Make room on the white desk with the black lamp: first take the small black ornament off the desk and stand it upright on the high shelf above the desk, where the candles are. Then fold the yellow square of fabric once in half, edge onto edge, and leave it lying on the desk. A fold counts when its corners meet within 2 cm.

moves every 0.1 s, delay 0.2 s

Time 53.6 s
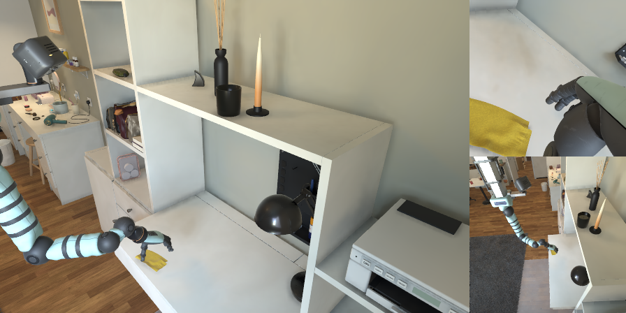C527 R416736499501600500573499568096t515488623i526605624m505606625r484604622l461599605e329698458

R494492500
hold
hold
hold
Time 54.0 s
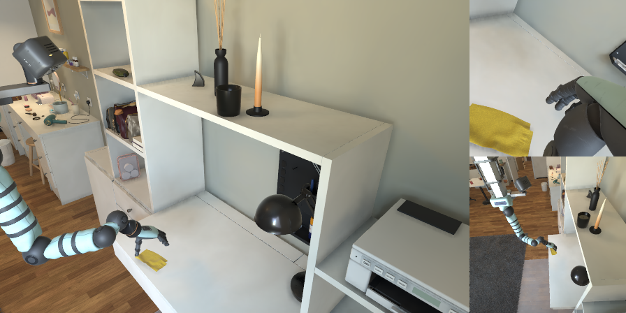C527 R413733499500600500575500567096t515488623i526605624m505606625r484606622l460602603e329698457

hold
hold
hold
hold
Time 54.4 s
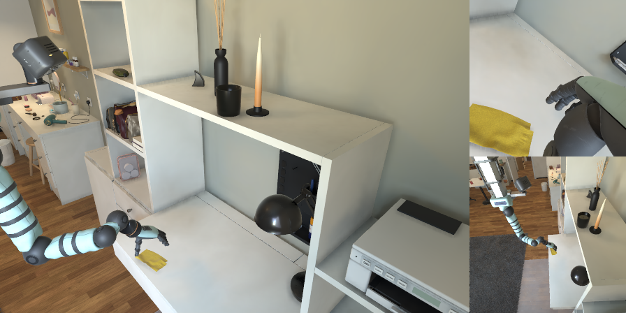C527 R413733499500600500574500567096t515488623i526605624m505606625r484606622l460602603e329698457

hold
hold
hold
hold
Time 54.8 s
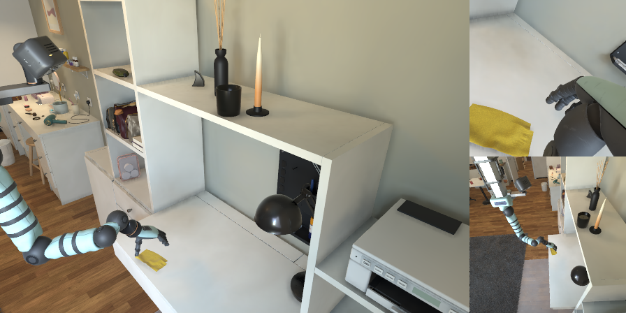C527 R413733499500600500574500567096t515488623i526605624m505606625r484606622l460602603e330698457

hold
hold
hold
hold
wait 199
done
